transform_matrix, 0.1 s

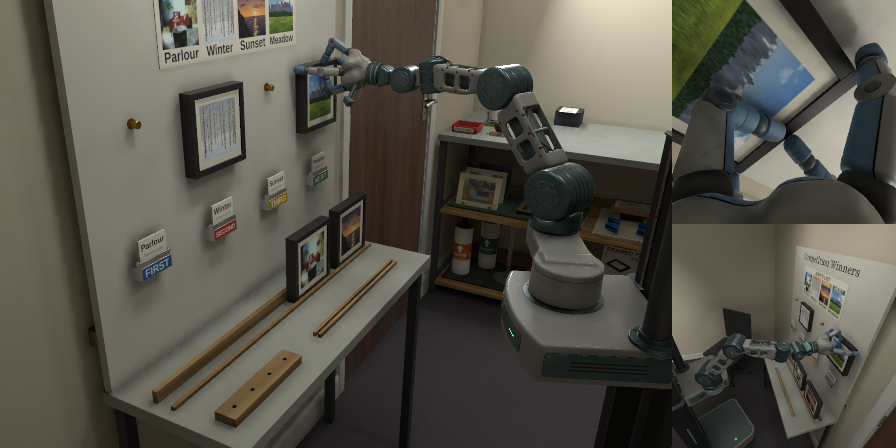R 623 -579 558, 92 -40 6, -5 2 100, 5, tips 0 -11 129, 105 0 151, 0 13 129, -108 0 150. Camera 447 1151 809, 6 -92 -38, -100 -7 1
matrix: 0.399 -0.053 0.915 0.623 0.917 0.021 -0.398 -0.579 0.002 0.998 0.057 0.558; gripper: 0.005; thumb: 0.000 -0.011 0.129; index: 0.105 0.000 0.151; middle: 0.000 0.013 0.129; ring: -0.108 0.000 0.150

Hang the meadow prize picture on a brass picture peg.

matrix: 0.399 -0.054 0.915 0.622 0.917 0.021 -0.399 -0.578 0.002 0.998 0.057 0.558; gripper: 0.016; thumb: 0.000 -0.017 0.129; index: 0.104 0.000 0.152; middle: 0.000 0.019 0.129; ring: -0.107 0.000 0.150
